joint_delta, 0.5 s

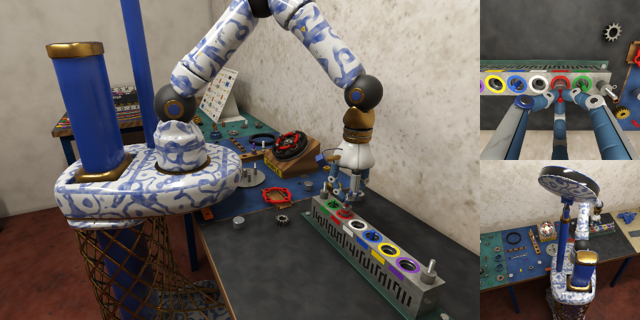R joints -6 38 -36 106 29 46 -124, 483 -165 132, -1 0 -100, 18 98 0, 5, tips 0 -10 146, 9 6 146, -9 5 147. Torso joints 578. Base. Camera 219 -753 509, 1 91 -41, 100 -2 -4

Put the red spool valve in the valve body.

R518538524506532459476495t500503499i496498498m503498498
